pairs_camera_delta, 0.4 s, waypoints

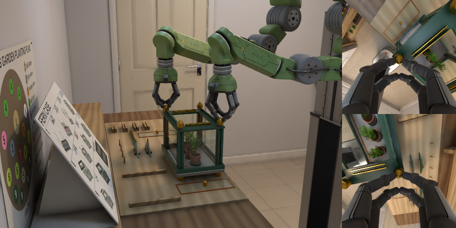R -22 -43 1335, 0 93 36, -100 1 -4, 11, tips 18 -13 144, 18 13 145, -18 7 142, -18 -7 142. L 177 7 1158, 5 94 33, -84 -14 52, 11, tips 18 13 144, 18 -14 145, -18 -7 142, -18 7 142. Base. Camera 550, -1 -96 -27

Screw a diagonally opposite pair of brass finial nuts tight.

R: position x=-10 y=+3 z=-4 rotation rx=-0.1 ry=-29.3 rz=-8.7 grip=+21 thumb thumb_x=+0 thumb_y=-11 thumb_z=+3 index index_x=+0 index_y=+10 index_z=+1 middle middle_x=+0 middle_y=+14 middle_z=+4 ring ring_x=+0 ring_y=-14 ring_z=+4 | L: position x=-10 y=+1 z=+3 rotation rx=+0.2 ry=-29.5 rz=-7.9 grip=+20 thumb thumb_x=+0 thumb_y=+9 thumb_z=+3 index index_x=+0 index_y=-10 index_z=+2 middle middle_x=+0 middle_y=-14 middle_z=+4 ring ring_x=+0 ring_y=+14 ring_z=+4 | base forward=+0 left=+0 turn_left=+0.0
